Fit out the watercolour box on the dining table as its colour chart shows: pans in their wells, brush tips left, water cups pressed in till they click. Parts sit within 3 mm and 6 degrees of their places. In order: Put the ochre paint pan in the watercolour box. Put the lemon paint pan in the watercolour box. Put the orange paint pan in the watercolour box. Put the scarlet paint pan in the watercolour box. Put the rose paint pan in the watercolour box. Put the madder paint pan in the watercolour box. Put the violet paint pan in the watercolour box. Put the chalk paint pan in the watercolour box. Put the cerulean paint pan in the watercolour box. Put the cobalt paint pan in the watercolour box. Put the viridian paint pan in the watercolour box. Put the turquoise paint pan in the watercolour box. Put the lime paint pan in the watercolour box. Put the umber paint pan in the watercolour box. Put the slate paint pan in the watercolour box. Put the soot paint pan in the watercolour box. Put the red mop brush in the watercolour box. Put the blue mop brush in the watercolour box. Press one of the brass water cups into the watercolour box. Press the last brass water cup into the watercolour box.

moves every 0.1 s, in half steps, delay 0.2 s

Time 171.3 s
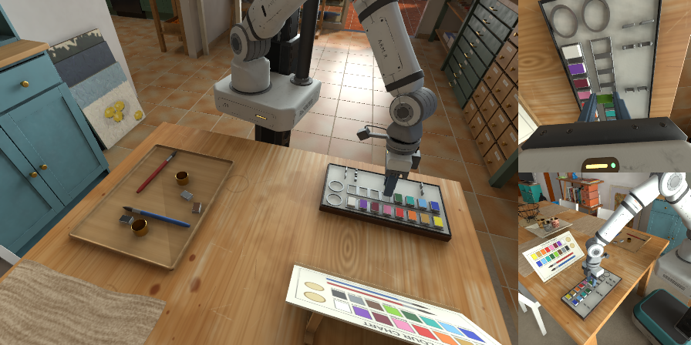C544 R586632368508599489533508594030e539514430

hold
hold
hold
R500512497
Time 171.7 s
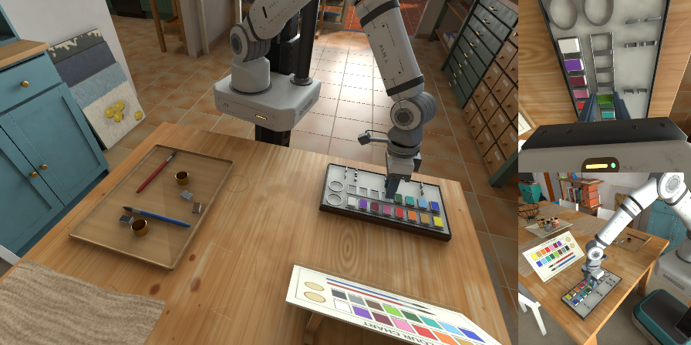C544 R586633368509599489531508595030e539514429

R500520497
R499520499
R499514501
R497510503
R497508503501500501500
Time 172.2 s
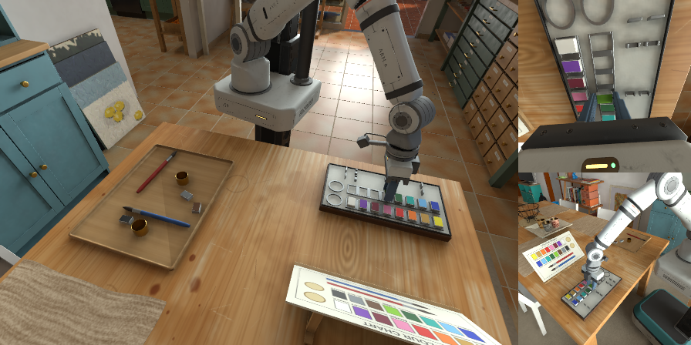C544 R586636368509599489531508595030e540516428

R499506501509500508500
R500508500516500512500
R500508497516500512500
R500508497512500508500
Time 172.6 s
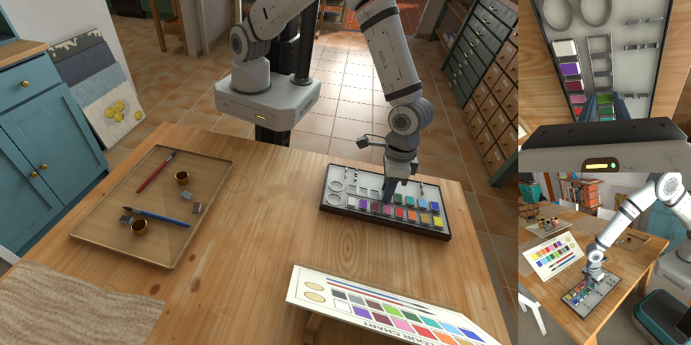C544 R586637369505600493530505595030e541518427

R500504497506500505500
hold
hold
R501504499500500500509
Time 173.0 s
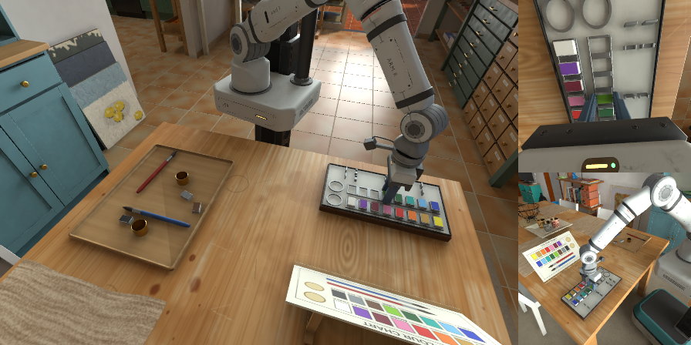C544 R586638369499600501530500595030e542521425

hold
hold
hold
R499502499
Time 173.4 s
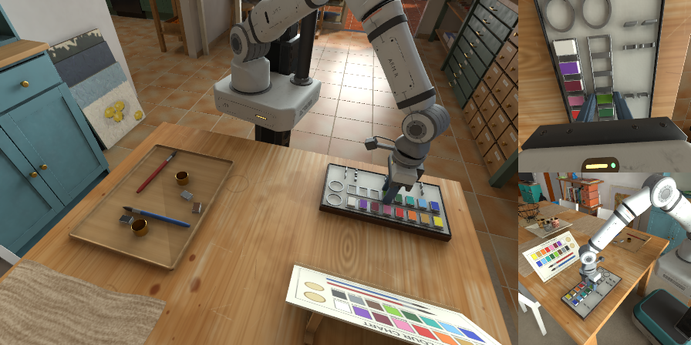C544 R586638369499600501530500595039e542521425

R499494499
R499484499
R491474498500498500500
R479470497
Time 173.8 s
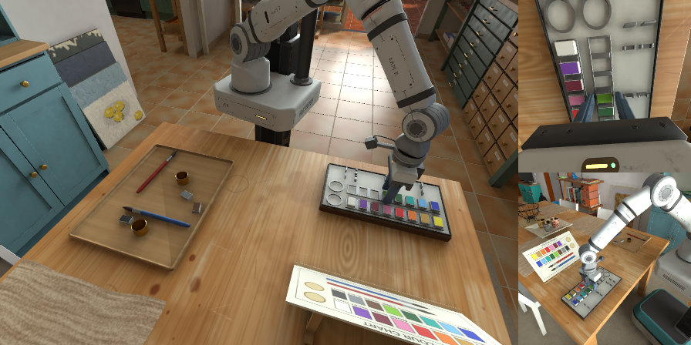C544 R586636369499600500530500595039e542520426

R451480494500496500500
R426494493500494500500
R407502493500494500500
R399504493500494500500
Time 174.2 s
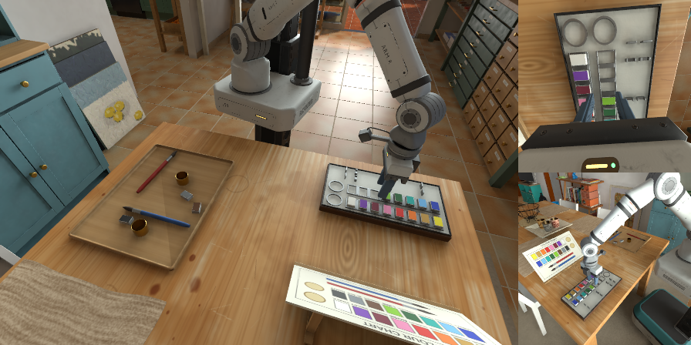C544 R576631368499600500528500596039e536514427

R393504494500494500500
R392502492500494500500
R395502492500494500500
R395504492501494501500
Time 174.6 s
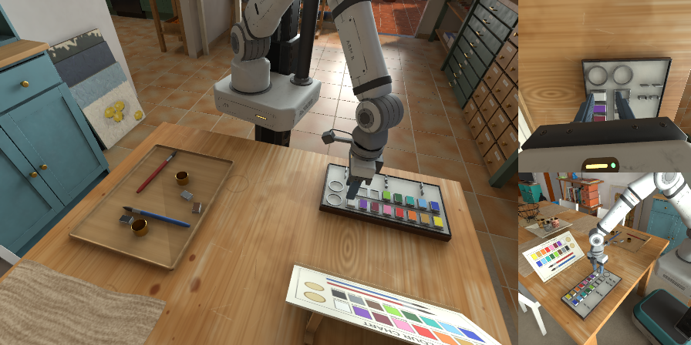C544 R553631367500600500523500597039e524508426

R393504494501494501500
R392504492500494500500
R393502491499494501500
R395502492499494501500
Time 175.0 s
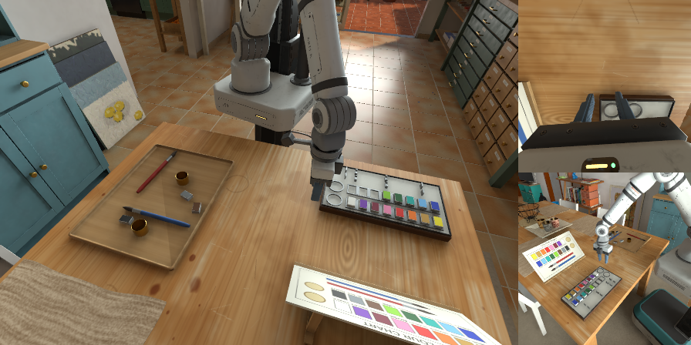C544 R530631366500600500519499598039e512505425

R393504494501494501500
R393504494501496501500
R395504492499496501500
R395504492499494501500
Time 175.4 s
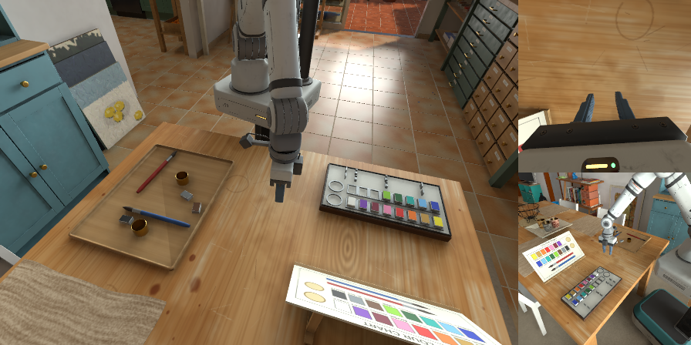C544 R507631364500600500515500599039e500503425

R392502492500494500500
R393502491501494501500
R395504492501494501500
R396506493499494501500
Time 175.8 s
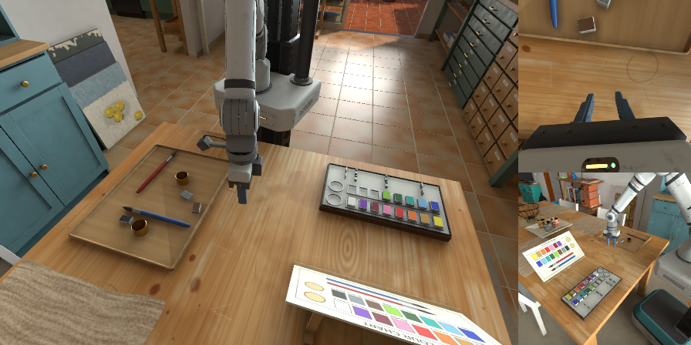C544 R484631363500600500510500599039e488503424

R399508493499494501500
R412514494501494501500
R437526495501496501500
R463534497500496500500
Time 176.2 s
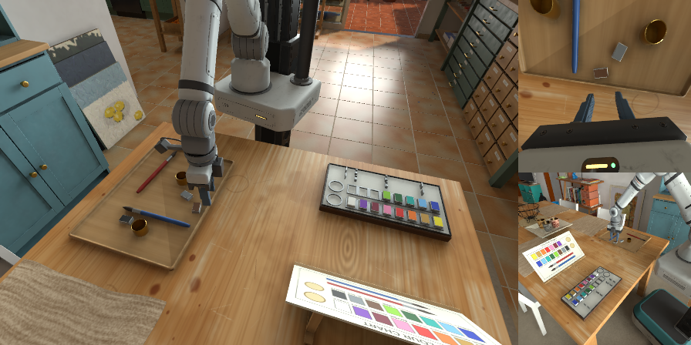C544 R463632362500600500506500600039e477506423

R484530497
R496520496
hold
hold
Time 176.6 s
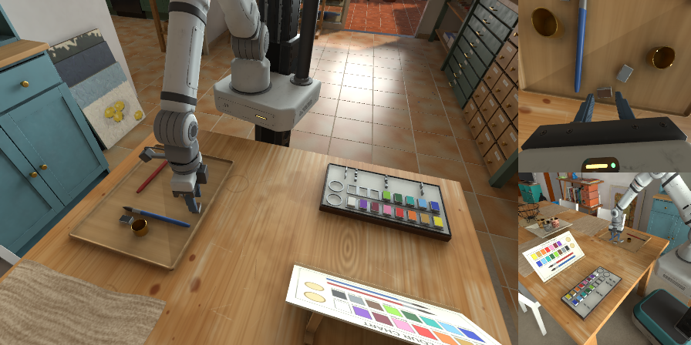C544 R458637362501600500504500600039e473509420

hold
R500512500
R499520499
R499522499
R500520497
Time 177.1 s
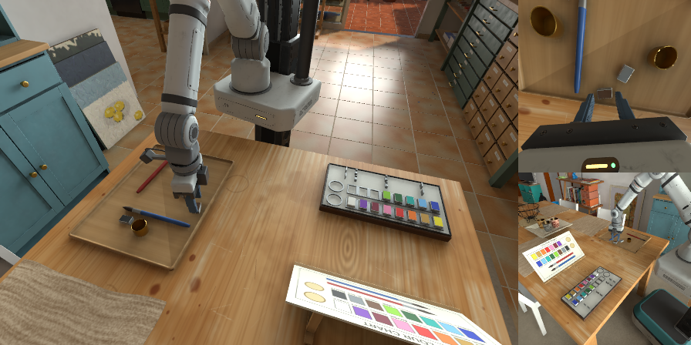C544 R458639362500600500504500600039e473510419

R501514499
R500510497
hold
hold
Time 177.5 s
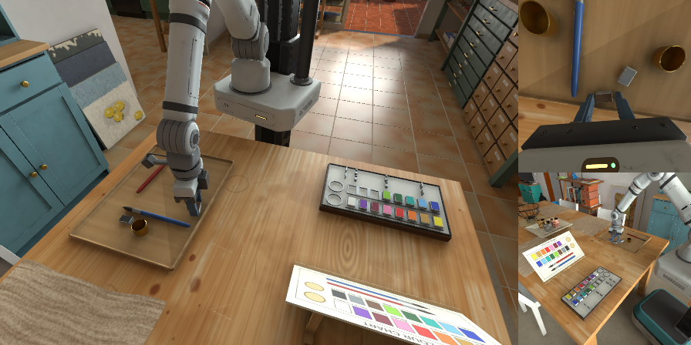C544 R458642362500600500504500600039e473512418

hold
R501502499500500500489
hold
hold
hold
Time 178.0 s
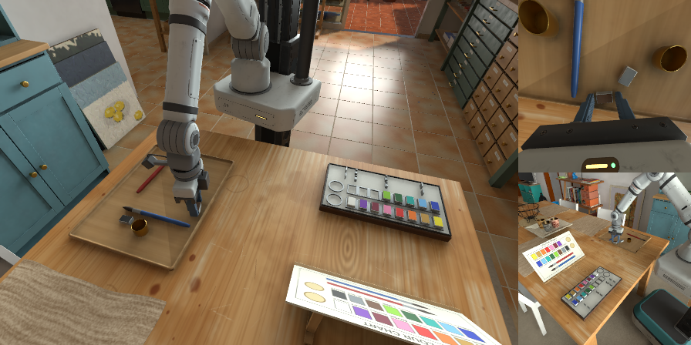C544 R458642362500600500504500600030e473512418

R499498499
R499488499
R504474498
R514458499500502500500
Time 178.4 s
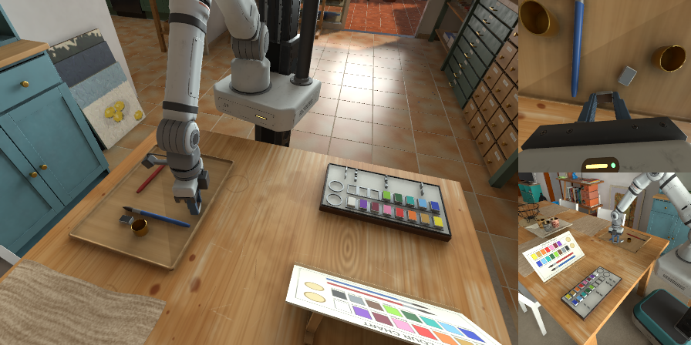C544 R458640362500600500504500600030e473511419

R536454502500504500500
R561462503500504500500
R587478505500506500500
R604494504500506497500
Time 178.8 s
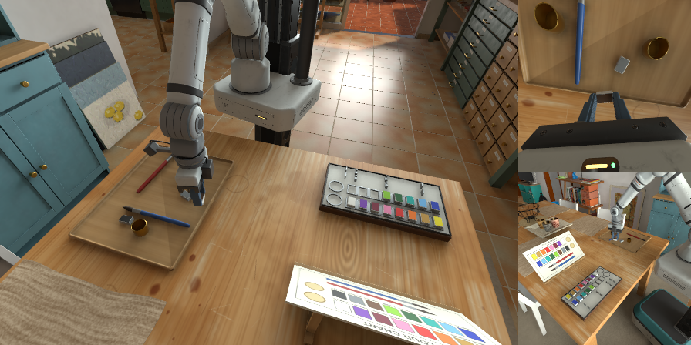C544 R465631362500600500506500600030e478505424

R611502505498506496500
R612504506498506496500
R612504506498506496500
R612504506498506496500
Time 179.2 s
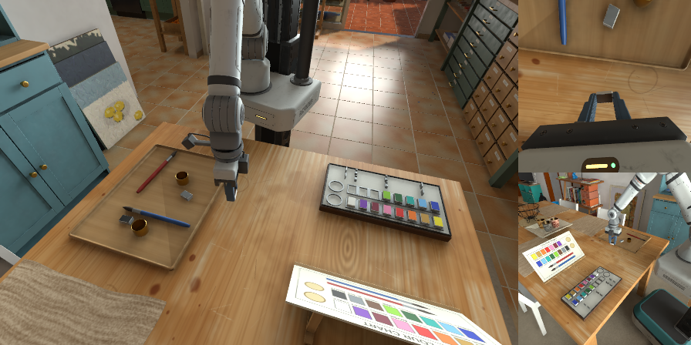C544 R488630364502600498511502599030e490502426

R612504506498506496500
R612502506496506496500
R612502506496506496500
R612502506497506495500
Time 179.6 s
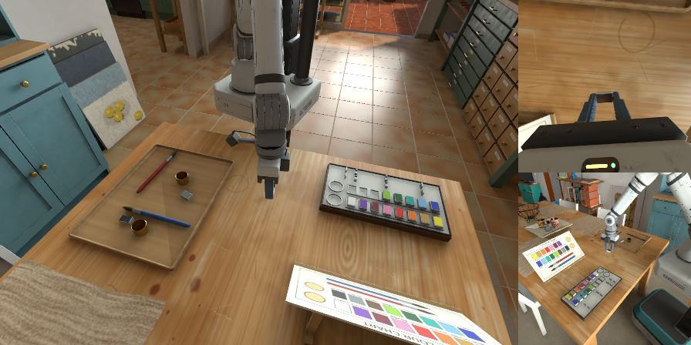C544 R513630366504600496515504599030e502501427

R611504505497508495500
R611504505498506496500
R612504506498506496500
R612504506497506495500
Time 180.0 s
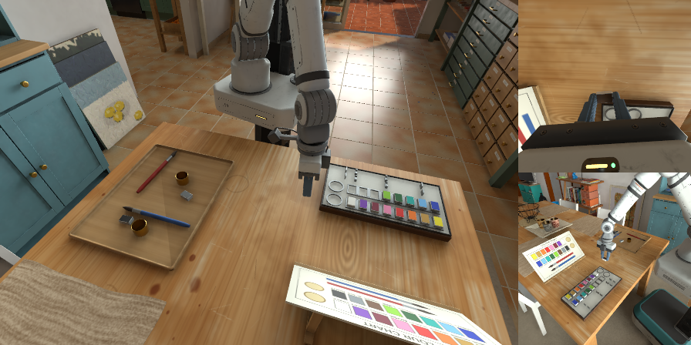C544 R537630367506600493521505598030e513502429

R611502505497506495500
R611502505497506497500
R607504506499506499500
R599506505500506497500
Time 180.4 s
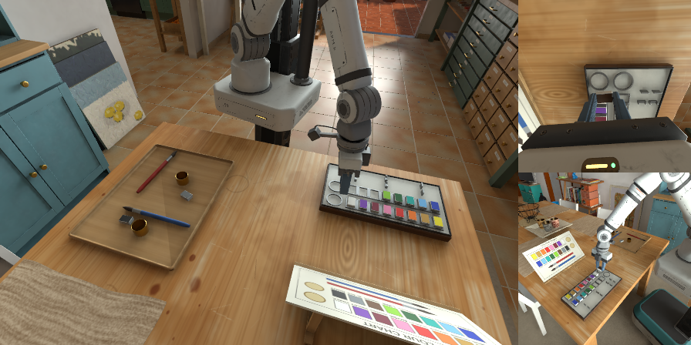C544 R561630369508599490525507596030e525505431

R577510504500506497500
R550518501499506499500
R524522500
R510516498
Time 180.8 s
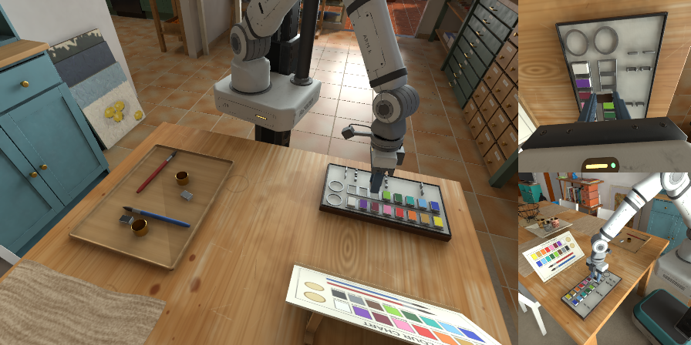C544 R578631371508599489530508595030e534510431

R501510499
R499506499
hold
hold
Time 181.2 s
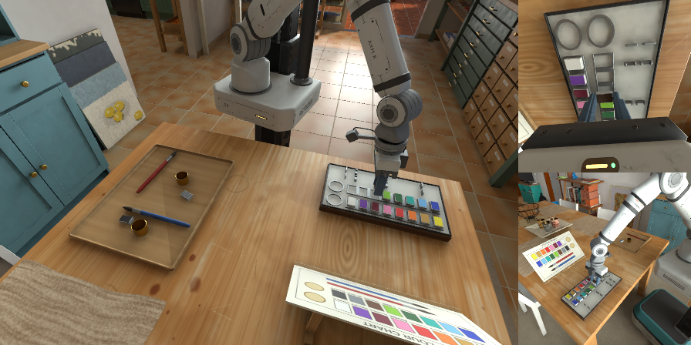C544 R579633371508599489530508595030e536511431

R500504497
R500508497
R501518499
R501520499501500499500
R501516499
R499510499
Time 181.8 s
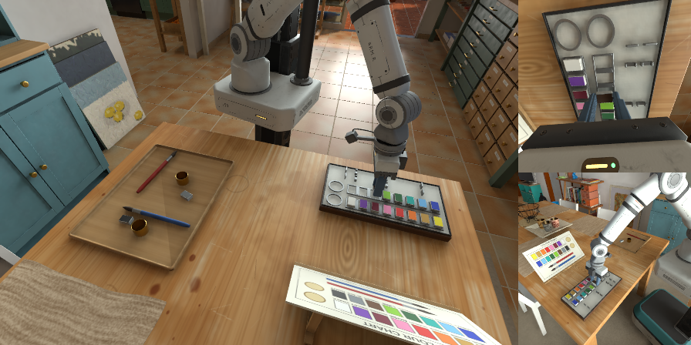C544 R579635371509599489530508595030e536512429

R497508503
R496508504506500505500
R499508501513500512500
R501508499515500513500
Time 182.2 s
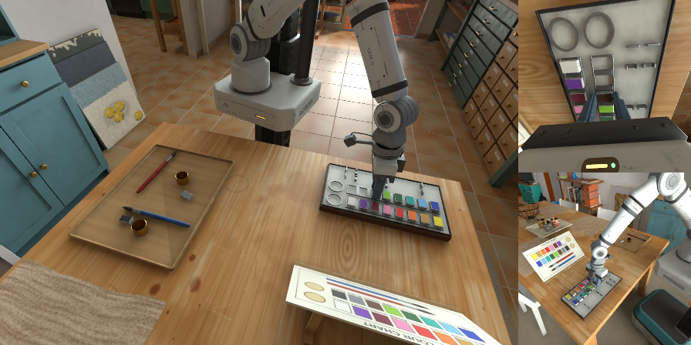C544 R579637371509599490530507595030e536513429

R501508499513500509500
R501506499509500505500
R501506499504500504500
hold
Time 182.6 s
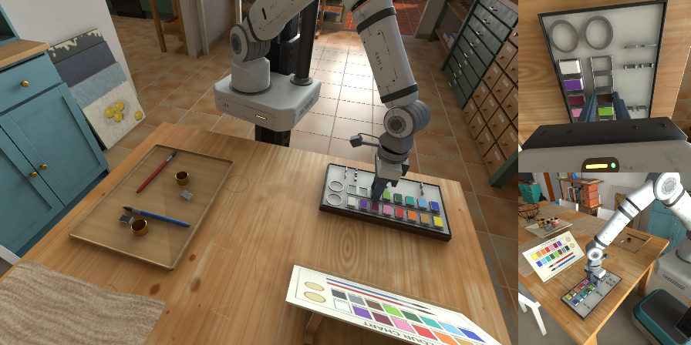C544 R579638371501600500530500595030e539517426

hold
hold
R499504499501500499509
hold
hold
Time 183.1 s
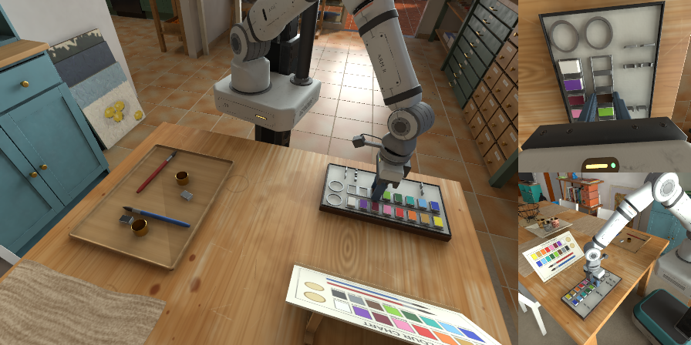C544 R579638371499600500530500595030e539517426

R501504499
hold
hold
R500498497
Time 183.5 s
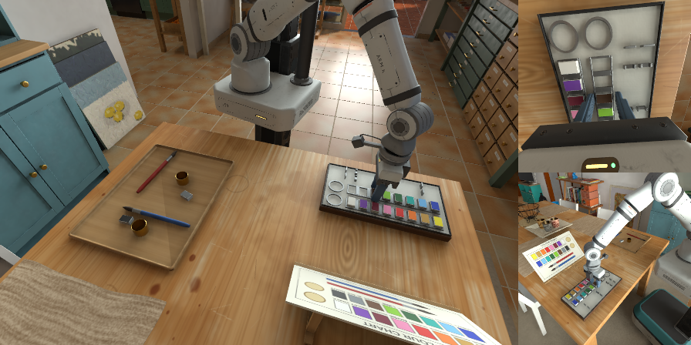C544 R579638371500600501530499595039e539517426

R500490497
R494480498500504500500
R486470498500512500500
R469474499500522500500
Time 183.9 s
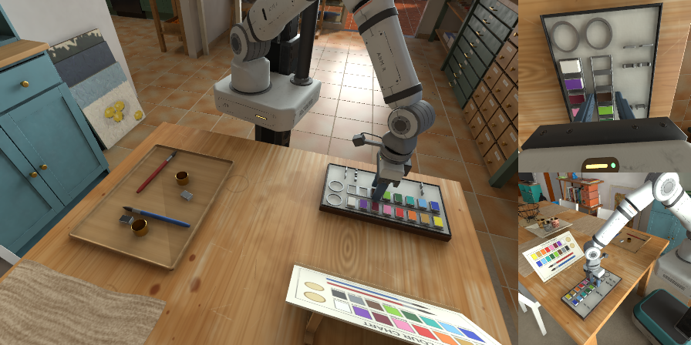C544 R579635371500600501531499595039e538516427

R445488499500530500500
R421498499500536500500
R408502498500538500500
R402504499500536500500
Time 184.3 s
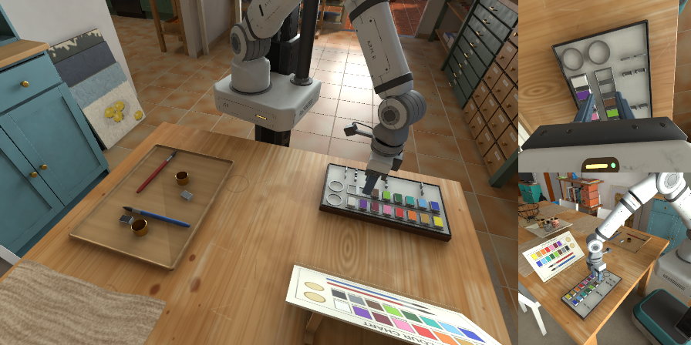C544 R567631371500600500550499586039e531510428

R401504500501536501500
R401502500501536501500
R401502500500536500500
R399504499500538500500
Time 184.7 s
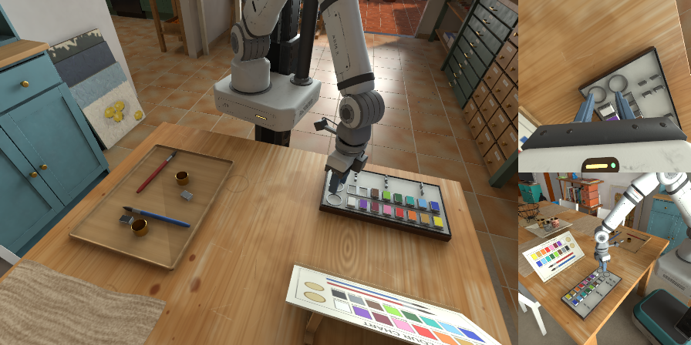C544 R546631371500600501572499569039e520505428

R399504499501538501500
R402504499501536501500
R402504499499536501500
R401504500499536501500
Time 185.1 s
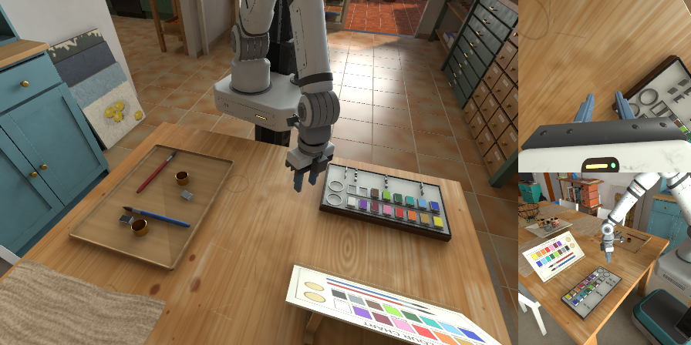C544 R525631372501600501588499547039e509502428

R401502500500536500500
R402502499501538501500
R401504500501538501500
R401504500500536503500
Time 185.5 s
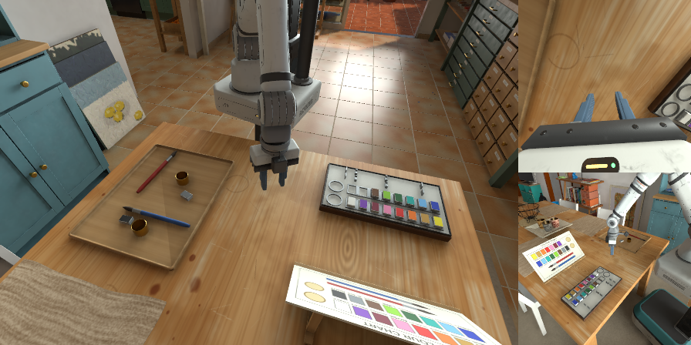C544 R503631372501600500598499520039e498500428

R399504499499536501500
R402504499500536500500
R402504499501536501500
R399502499501536501500
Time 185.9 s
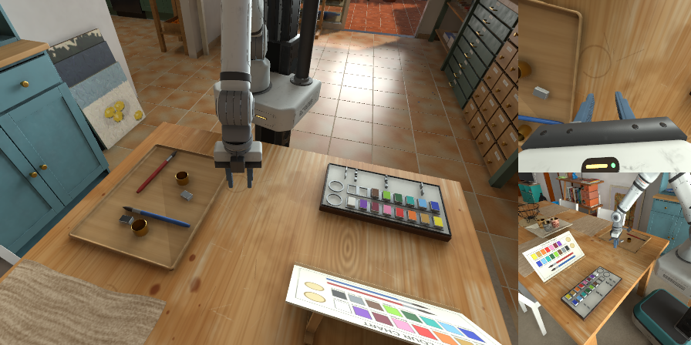C544 R482631372501600500600499493039e486500428

R399502499500538500500
R404504500499538501500
R412508500500536503500
R429512499501534501500
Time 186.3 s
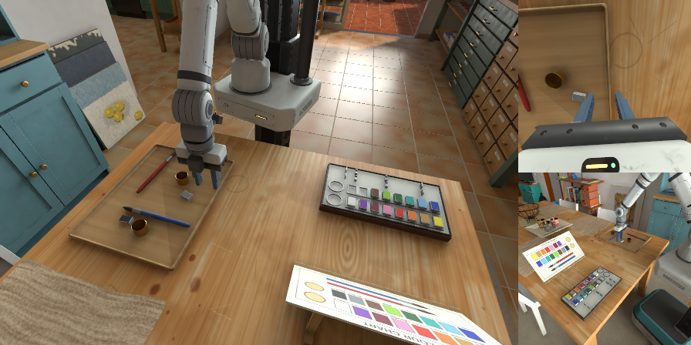C544 R460631372501600500594499465039e475501429

R453522499500532500500
R477524499500524500500
R493520499
R497514497500504500500
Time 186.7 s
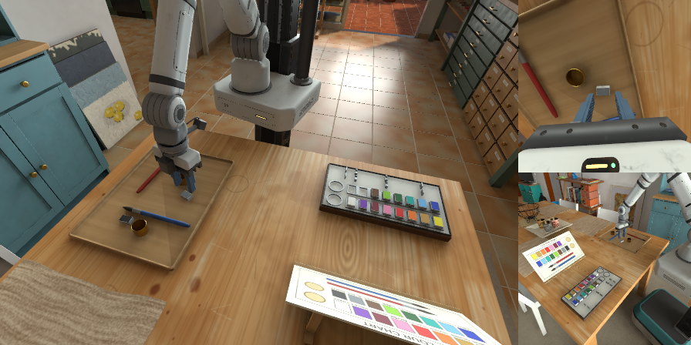C544 R449634372500600500584500445039e469504427

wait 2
R501502499
hold
R501510499
R501522499
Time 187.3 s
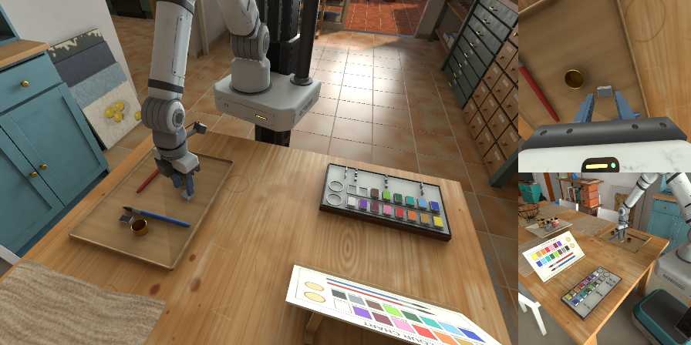C544 R449636372500600500583500443039e468505426

R501528499
R500528497
R499524499
R499516499
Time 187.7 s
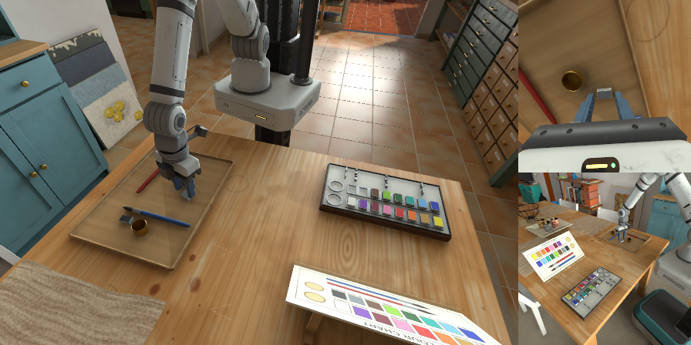C544 R449639372501600500583500444039e468507424

hold
R501506499
hold
hold
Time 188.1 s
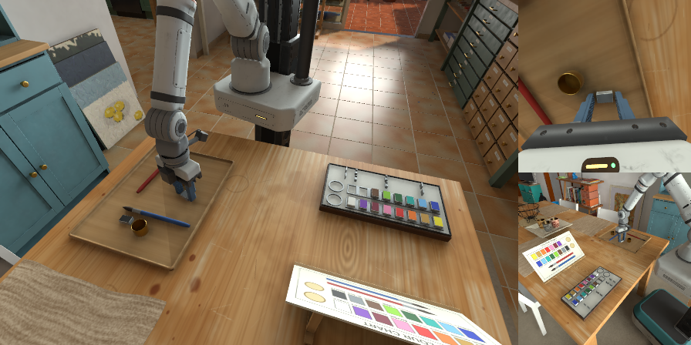C544 R449642372500600500583500444039e467508423

hold
R500502497500498500489
hold
hold
hold
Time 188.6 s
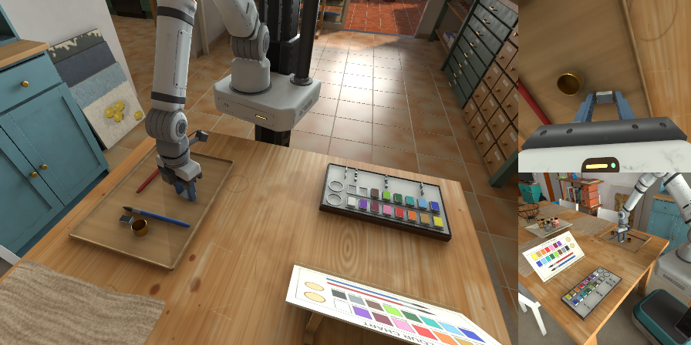C544 R449642372500600500583499444032e467508423

R499498499
R499488499
R501474499
R504458498501498501500
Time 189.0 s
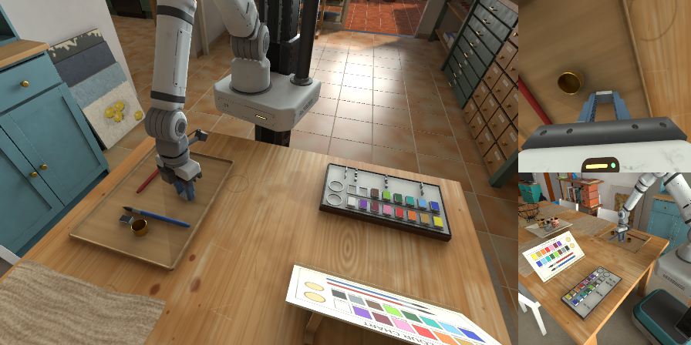C544 R449640372500600500583499444030e467508424

R514454499501490501500
R533462499500478500500
R555478498500468500500
R578492497499462501500
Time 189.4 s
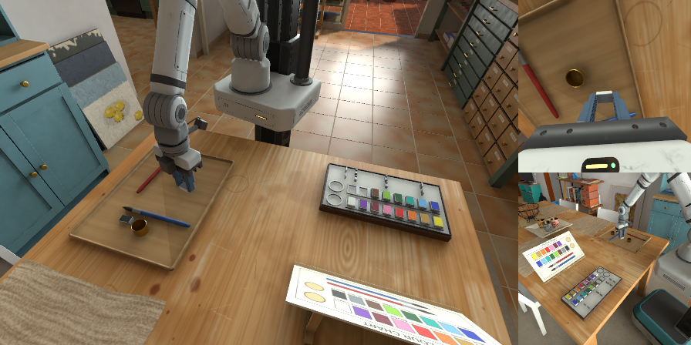C544 R452631373500600500587500451030e471502429

R591502497499462501500
R596504497499462501500
R598504498499462501500
R598504498499462501500
